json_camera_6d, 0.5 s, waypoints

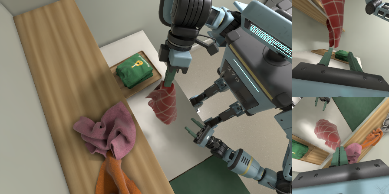R 68 -47 503, -15 71 69, 4 70 -71, 2. L 236 145 863, -75 -66 -4, 62 -73 27, 49. Base. Camera 1044, 0 -35 -94
{"right": {"position": [0.068, -0.047, 0.503], "rotation": [0.989, 0.077, 0.129, 0.038, 0.703, -0.710], "gripper": 0.002}, "left": {"position": [0.236, 0.145, 0.863], "rotation": [0.209, -0.174, -0.962, 0.625, -0.733, 0.269], "gripper": 0.049}, "base": [0.000, 0.000, 0.000]}

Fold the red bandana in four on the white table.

{"right": {"position": [0.068, -0.047, 0.503], "rotation": [0.989, 0.077, 0.129, 0.038, 0.702, -0.711], "gripper": 0.000}, "left": {"position": [0.236, 0.145, 0.863], "rotation": [0.209, -0.175, -0.962, 0.625, -0.733, 0.269], "gripper": 0.049}, "base": [0.000, 0.000, 0.000]}
